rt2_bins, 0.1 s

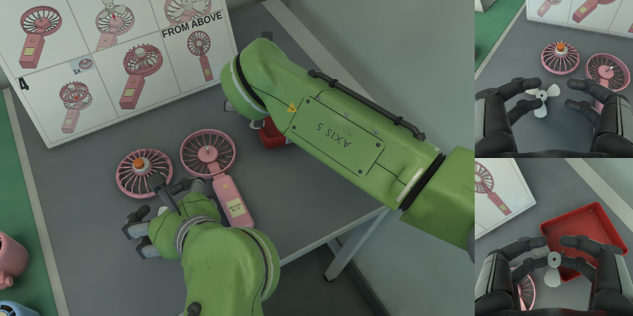R 516 -260 70, 41 -42 -81, -72 -70 0, 16, tips 18 -16 130, 18 16 130, -18 18 131, -18 -17 131. L 460 -2 56, 73 -2 -68, -2 -100 1, 35, tips 18 25 131, 18 -25 131, -18 -25 131, -18 25 131. Base. Camera 187 67 604, 41 -34 -85, -64 -77 -1

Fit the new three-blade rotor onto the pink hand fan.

0 125 111 126 129 128 123 223 128 128 128 128 128 128 128 127 128 128 128 128 131 133 126 128 132 132 185 128 128 128 128 128 128 128 128 128 128 128 128 128 128 128
